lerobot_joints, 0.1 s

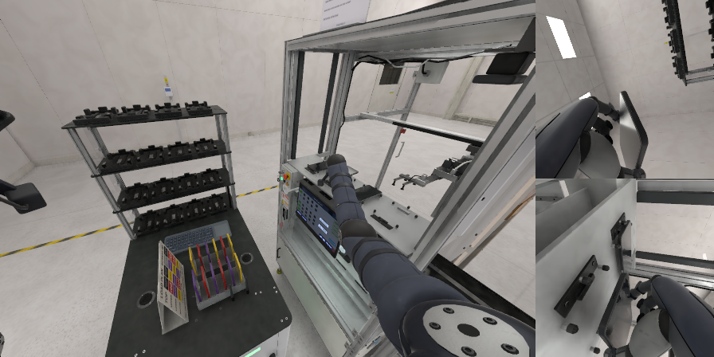R joints 53 33 15 47 -19 -49 -37, 637 -739 380, -11 -79 -60, 99 -15 2, 47, tips 15 5 125, 15 89 125, 6 45 63, -10 43 56, -22 42 51. L joints 71 13 -23 121 -14 -100 -41, 560 240 776, 64 75 -18, -74 52 -43, 46, tips 16 -5 124, 16 -89 125, 6 -45 63, -10 -42 56, -22 -42 51. Torso joints 939. Base. Head -29 32. Camera 131 -44 823, 75 -41 -52, -48 -88 0
{"right_j1.pos": 53.2, "right_j2.pos": 32.9, "right_j3.pos": 15.0, "right_j4.pos": 47.0, "right_j5.pos": -19.0, "right_j6.pos": -49.2, "right_j7.pos": -37.1, "right_grip.pos": 49, "right_thumb_x.pos": 15.1, "right_thumb_y.pos": 4.6, "right_thumb_z.pos": 124.6, "right_index_x.pos": 15.4, "right_index_y.pos": 89.0, "right_index_z.pos": 125.3, "right_middle_x.pos": 6.3, "right_middle_y.pos": 44.7, "right_middle_z.pos": 63.1, "right_ring_x.pos": -10.5, "right_ring_y.pos": 42.6, "right_ring_z.pos": 55.9, "right_little_x.pos": -22.1, "right_little_y.pos": 41.9, "right_little_z.pos": 50.9, "left_j1.pos": 71.1, "left_j2.pos": 12.7, "left_j3.pos": -22.6, "left_j4.pos": 121.3, "left_j5.pos": -14.1, "left_j6.pos": -99.7, "left_j7.pos": -40.8, "left_grip.pos": 48, "left_thumb_x.pos": 15.5, "left_thumb_y.pos": -5.5, "left_thumb_z.pos": 124.2, "left_index_x.pos": 15.8, "left_index_y.pos": -89.2, "left_index_z.pos": 125.5, "left_middle_x.pos": 6.5, "left_middle_y.pos": -44.6, "left_middle_z.pos": 62.9, "left_ring_x.pos": -10.4, "left_ring_y.pos": -42.1, "left_ring_z.pos": 55.9, "left_little_x.pos": -22.0, "left_little_y.pos": -42.3, "left_little_z.pos": 50.8, "t1.pos": 938.6, "forward.pos": 0.0, "left.pos": 0.0, "turn_left.pos": 0.0, "pan.pos": -28.5, "tilt.pos": 31.5}

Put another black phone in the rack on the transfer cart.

{"right_j1.pos": 42.9, "right_j2.pos": 32.0, "right_j3.pos": 21.5, "right_j4.pos": 67.6, "right_j5.pos": -9.1, "right_j6.pos": -55.8, "right_j7.pos": -45.1, "right_grip.pos": 34, "right_thumb_x.pos": 16.1, "right_thumb_y.pos": 31.2, "right_thumb_z.pos": 122.6, "right_index_x.pos": 16.5, "right_index_y.pos": 62.2, "right_index_z.pos": 122.8, "right_middle_x.pos": 6.3, "right_middle_y.pos": 44.8, "right_middle_z.pos": 63.1, "right_ring_x.pos": -10.7, "right_ring_y.pos": 42.8, "right_ring_z.pos": 55.5, "right_little_x.pos": -21.7, "right_little_y.pos": 42.0, "right_little_z.pos": 51.1, "left_j1.pos": 71.1, "left_j2.pos": 12.7, "left_j3.pos": -22.6, "left_j4.pos": 121.6, "left_j5.pos": -14.2, "left_j6.pos": -99.9, "left_j7.pos": -40.9, "left_grip.pos": 33, "left_thumb_x.pos": 16.4, "left_thumb_y.pos": -31.9, "left_thumb_z.pos": 121.4, "left_index_x.pos": 17.2, "left_index_y.pos": -61.7, "left_index_z.pos": 123.0, "left_middle_x.pos": 6.5, "left_middle_y.pos": -44.7, "left_middle_z.pos": 62.9, "left_ring_x.pos": -10.6, "left_ring_y.pos": -42.3, "left_ring_z.pos": 55.6, "left_little_x.pos": -21.7, "left_little_y.pos": -42.3, "left_little_z.pos": 50.8, "t1.pos": 939.4, "forward.pos": 0.0, "left.pos": 0.0, "turn_left.pos": 0.0, "pan.pos": -28.4, "tilt.pos": 31.5}
